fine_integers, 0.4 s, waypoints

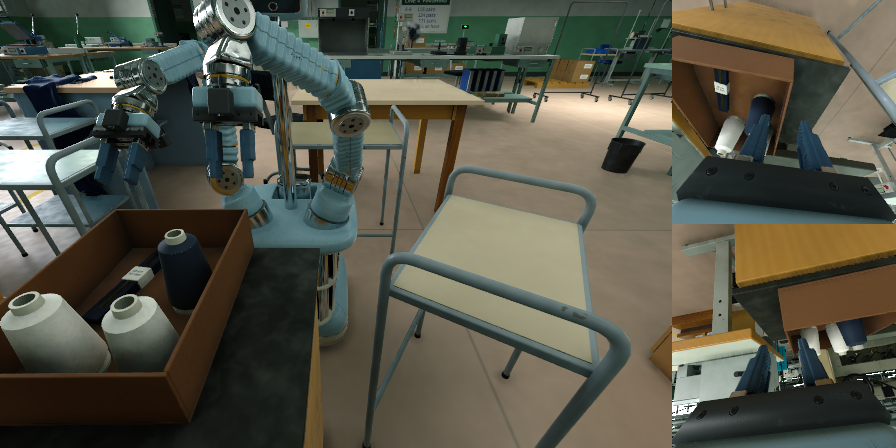R 507 -222 136, 77 1 -64, -1 100 0, 40. L 568 15 172, 41 0 -91, -1 100 0, 40. Camera 1024 185 359, -85 -1 -53, -1 100 0
50720,-22220,13635,-79,22680,79,3996,56755,1510,17250,-136,27238,-12,3996

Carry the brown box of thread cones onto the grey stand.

58722,-21840,10323,-79,22679,82,3996,62873,1844,11925,-137,27245,-7,3996
